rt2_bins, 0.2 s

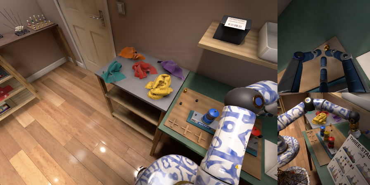R 659 -211 82, 28 0 -96, -88 -40 -26, 13, tips 0 -16 145, 11 6 144, -12 7 144. Base. Camera 4 191 682, 53 34 -78, 54 -84 0

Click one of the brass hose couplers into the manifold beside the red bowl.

0 132 124 128 126 128 130 220 128 122 131 137 133 133 121 133 132 128 128 128
